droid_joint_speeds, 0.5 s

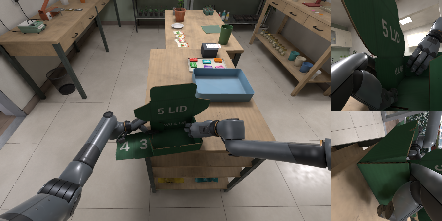R joints 46 67 -89 104 15 -5 -7, 549 -145 809, 64 1 -76, -9 99 -7, 23, tips 17 27 123, 25 66 125, 6 67 125, -14 67 121. L joints 23 15 -10 60 108 -64 -67, 570 41 798, -6 -81 -58, -60 50 -62, 26, tips 25 -34 120, 26 -78 125, 6 -76 125, -15 -70 121. Torso joints 687. Base. Head 0 49. Camera 122 3 1440, 66 0 -75, 0 -100 0

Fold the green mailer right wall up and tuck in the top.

[-0.02, 0.00, 0.03, 0.06, -0.01, -0.06, 0.00, 0.76, 0.000, 0.000, 0.000, 0.000, 0.000, 0.000, 0.000, 0.000, 0.000, 0.000, 0.000, 0.000, -0.26, 0.12, -0.15, 0.62, -0.20, 0.46, 0.95, 0.70, 0.016, -0.033, -0.006, 0.000, -0.012, -0.001, 0.000, -0.005, 0.000, 0.000, -0.004, 0.000, 0.001, 0.000, 0.000, -0.002, 0.00, 0.00]
